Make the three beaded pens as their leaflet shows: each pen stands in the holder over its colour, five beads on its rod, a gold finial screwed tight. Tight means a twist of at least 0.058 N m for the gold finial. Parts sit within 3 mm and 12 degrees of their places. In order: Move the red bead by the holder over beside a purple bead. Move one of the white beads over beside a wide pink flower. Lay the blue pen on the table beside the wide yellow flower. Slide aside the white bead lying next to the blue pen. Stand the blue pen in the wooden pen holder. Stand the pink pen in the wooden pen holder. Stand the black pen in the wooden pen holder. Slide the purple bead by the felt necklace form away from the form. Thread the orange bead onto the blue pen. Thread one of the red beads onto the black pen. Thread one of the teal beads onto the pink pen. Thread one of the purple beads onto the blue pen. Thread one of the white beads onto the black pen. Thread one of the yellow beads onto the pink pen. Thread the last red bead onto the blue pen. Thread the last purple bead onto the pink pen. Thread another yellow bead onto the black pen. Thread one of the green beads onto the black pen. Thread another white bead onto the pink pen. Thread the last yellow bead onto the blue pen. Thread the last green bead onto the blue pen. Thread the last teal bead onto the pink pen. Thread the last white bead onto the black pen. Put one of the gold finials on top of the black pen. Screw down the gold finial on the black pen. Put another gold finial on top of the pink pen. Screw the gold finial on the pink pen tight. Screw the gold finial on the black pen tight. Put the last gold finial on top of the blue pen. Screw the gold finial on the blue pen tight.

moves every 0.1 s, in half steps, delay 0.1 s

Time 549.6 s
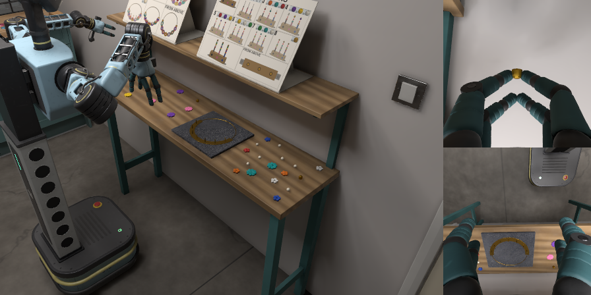C536 R431659553500600500434500575111t519434631i519566631m481566631r481434631e410632485 L345679778556550565424500565009t518512631i519487631m481493629r481507629e259647688

hold
B500497500
B500487500
B500473501
B499459501
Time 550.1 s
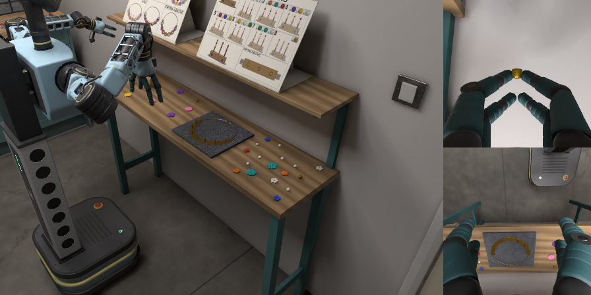C536 R433659550500600500434500575111t519434631i519566631m481566631r481434631e413632481 L347680775556550565424501565009t518512631i519487631m481491629r481509630e263647684

B499449501
B499442502
B499440502
B499441502
B499446501
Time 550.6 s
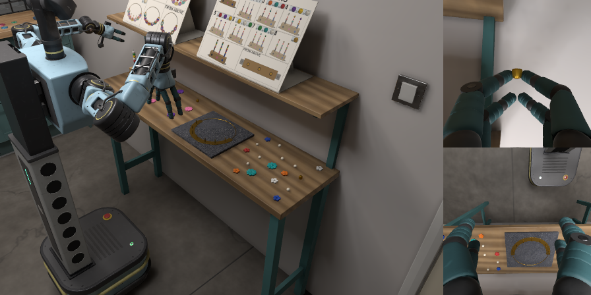C536 R452659529500600500433500575111t519434631i519566631m481566631r481434631e429632463 L365679754556550566424500565009t518512631i519487631m481491630r481509630e278647666

B499455501
B500466501
B500480501
hold
hold
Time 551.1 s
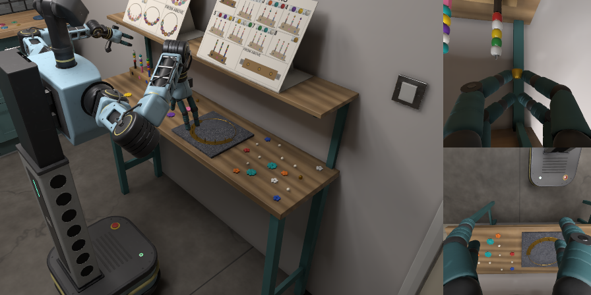C536 R465660515499600500433499574111t519434631i519566631m481566631r481434631e444632448 L377679740555550566423500564009t518512631i519487631m481491630r481509630e292647649

hold
hold
hold
hold
hold
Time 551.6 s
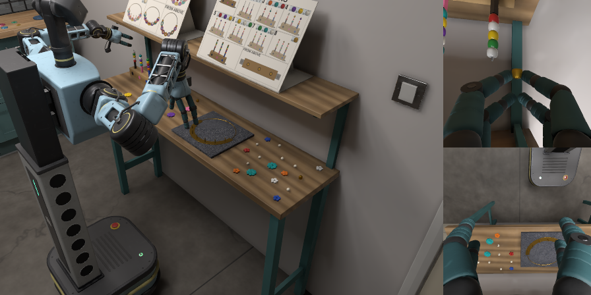C536 R464659516500600500433500574111t519434631i519566631m481566631r481434631e444632448 L376679740556550566423500564009t518512631i519487631m481491630r481509630e292647649

hold
L507504491500484500500
L518506484500470500500
L524504478500458500500
L526502479500452498500
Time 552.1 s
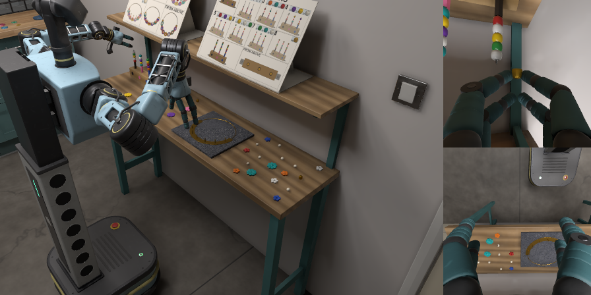C536 R464659516500600500433500574111t519434631i519566631m481566631r481434631e444632448 L378680739547551572416500554009t518512631i519487631m481491630r481509630e293649650

L527502477502450498500
L524502478502452498500
L518500484502466498500t500496498i500507497r500499499
Lt500495498i500508497m500501499
L503498494500492500500i500507497
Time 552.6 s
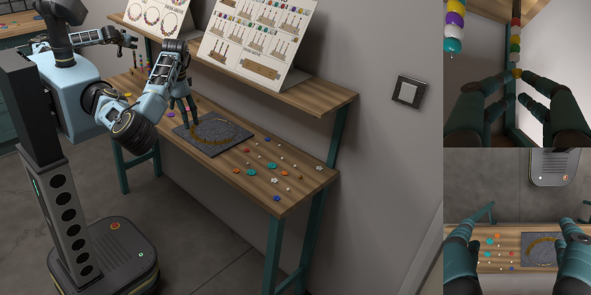C536 R464659516500600500433500574111t519434631i519566631m481566631r481434631e444632448 L382681736525550583404501529009t518512631i519487631m481491629r481508629e300657654

Lt500496499i500506498m500499500r500501500
hold
L500500498
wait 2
L500502498502500500500
L502504498
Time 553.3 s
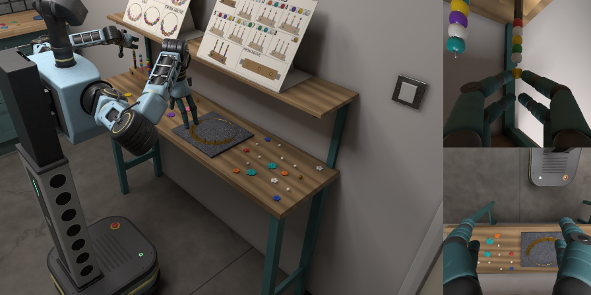C536 R464659516500600500433500574111t519434631i519566631m481566631r481434631e444632448 L382681735524550583404500528009t518512631i519487631m481491629r481509629e301658654

L504508500
L502508500
L500506500
hold
hold
